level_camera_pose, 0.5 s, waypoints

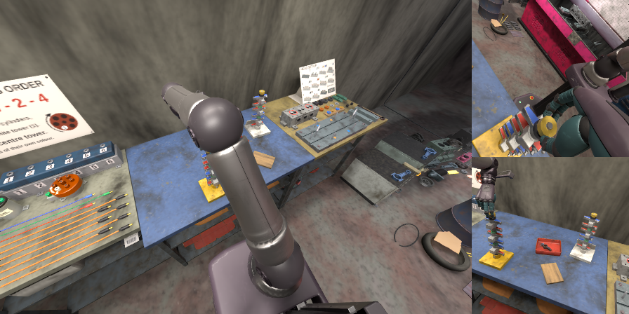R -108 489 480, 0 100 0, 81 -1 -59, 25, tips 12 27 124, 24 66 125, 7 66 125, -10 43 56, -22 42 51. Base. Head -19 48. Camera 1638, 0 75 66, 100 0 0
R473622370500600500581499441025t500500500i500500500m500500500r500500500l500500500 B500500500 E500500

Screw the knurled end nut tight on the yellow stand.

R473622370501600499587499451033t500495500i500505500m500505500
